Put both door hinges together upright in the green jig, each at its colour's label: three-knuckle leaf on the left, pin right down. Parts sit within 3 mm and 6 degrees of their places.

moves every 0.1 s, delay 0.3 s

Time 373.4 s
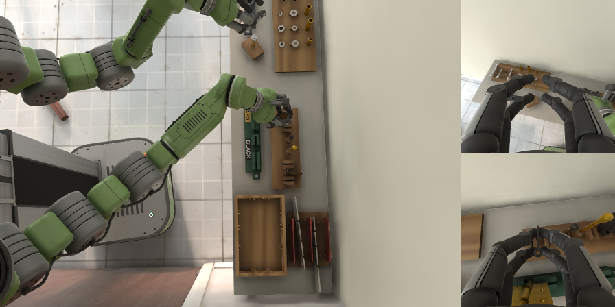C582 R538794319561579494490501400000t518494646i518507646m482510646r482489646e443740270 L515734369571569515521501402011t518513646i518486647m482486646r482514646e423750341

hold
hold
hold
hold
R498490498500495500500
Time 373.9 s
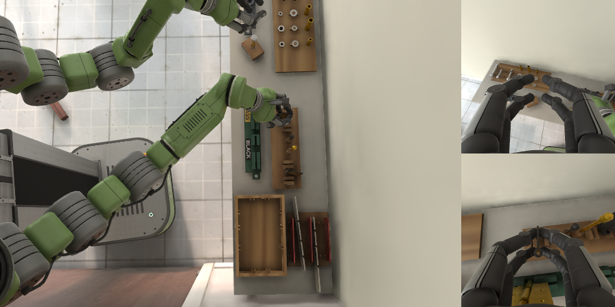C582 R538794319561579494490500400000t518494646i518507646m482510646r482489646e443740270 L515734369571569515521501402011t518513646i518486647m482486646r482514646e423750341

R497481497500489499500
R496476494500485499500
R494477492500483500500
R493484491500481500500
R492494490500481499500
R491499489500481499500
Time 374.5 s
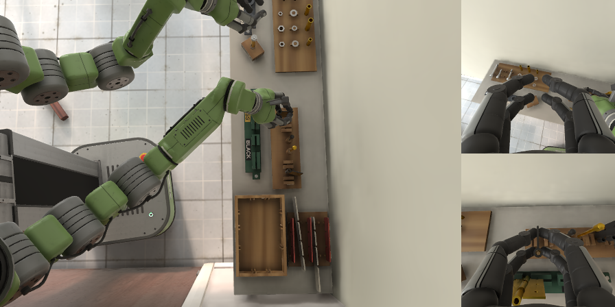C582 R537786318562578505507500400000t518494646i518507646m482510646r482489646e439745263 L515734369571569515520501402011t518513646i518486647m482486646r482514646e423750341

R490499488500481500500
R490499488500481500500
R491499489500481500500
R491500489500480500500
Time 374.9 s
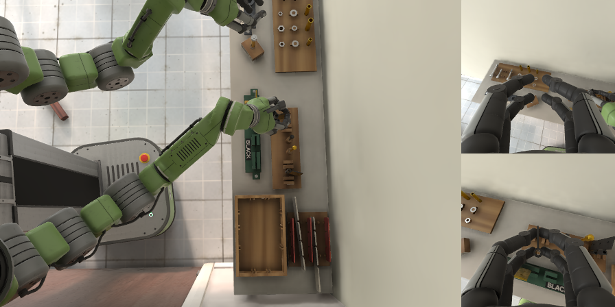C582 R533784315559578522535500406000t518494646i518507646m482510646r482489646e435751255 L515734369571569515520501402011t518513646i518486647m482486646r482514646e423750341

R491499489501480500500
R491500488501481500500
R491499489500481499500
R491499489500481499500
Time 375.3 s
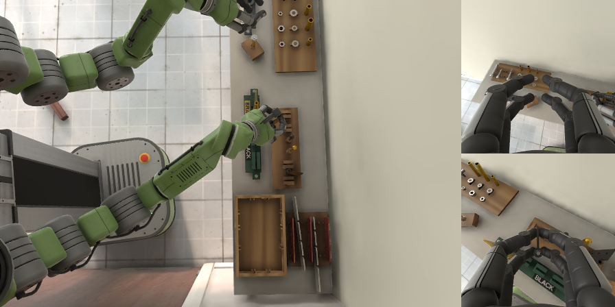C582 R529784311550578538561500420000t518494646i518507646m482510646r482489646e433754248 L515734369571569515521501402011t518513646i518486647m482486646r482514646e423750341

R491499489500481500500
R491500489500481500500
R491499490500481500500
R491499490500481500500
